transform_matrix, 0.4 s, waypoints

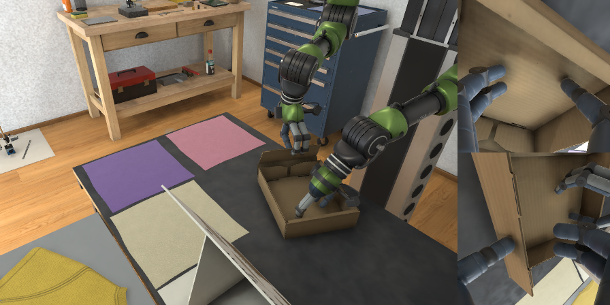R 428 7 98, 15 45 -88, 28 83 47, 40, tips 0 -29 129, 12 28 131, -12 28 131. L 468 135 21, 1 -25 -97, 99 15 -3, 64, tips 0 41 145, 12 -40 146, -12 -40 146. Base. Camera 962 540 617, -43 -70 -58, -86 51 1
right matrix: -0.948 0.279 0.152 0.428 0.317 0.835 0.450 0.007 -0.001 0.475 -0.880 0.098; gripper: 0.040; thumb: 0.000 -0.029 0.129; index: 0.012 0.028 0.131; middle: -0.012 0.028 0.131
left matrix: -0.149 0.989 0.012 0.468 0.957 0.147 -0.251 0.135 -0.250 -0.026 -0.968 0.021; gripper: 0.064; thumb: 0.000 0.041 0.145; index: 0.012 -0.040 0.146; middle: -0.012 -0.040 0.146
base: 0.000 0.000 0.000

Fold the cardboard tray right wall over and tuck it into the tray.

right matrix: -0.948 0.266 0.174 0.432 0.318 0.801 0.507 0.018 -0.005 0.536 -0.844 0.104; gripper: 0.038; thumb: 0.000 -0.028 0.129
left matrix: -0.143 0.989 0.036 0.464 0.956 0.148 -0.255 0.134 -0.257 -0.002 -0.966 0.008; gripper: 0.066; thumb: 0.000 0.042 0.145; index: 0.012 -0.042 0.149
